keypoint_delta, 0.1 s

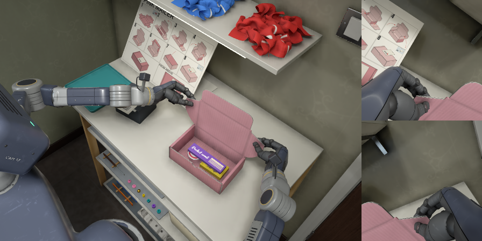R 269 762 571, -44 38 82, 88 -1 47, 0, tips 15 40 124, 23 53 125, 6 55 125, -10 40 63, -21 40 56. L 66 762 740, 88 37 -29, -31 0 -95, 0, tips 15 -40 124, 23 -53 125, 7 -55 125, -10 -40 63, -21 -39 57. Base. Camera 925, 3 76 65, 100 -4 0

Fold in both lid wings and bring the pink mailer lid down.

R494501494507500505508500504t502515494i498493497m499492496r500500498l500501499 L495501493503500504504500513t502484494i498508497m499508496r500500497l501499498 B500500500
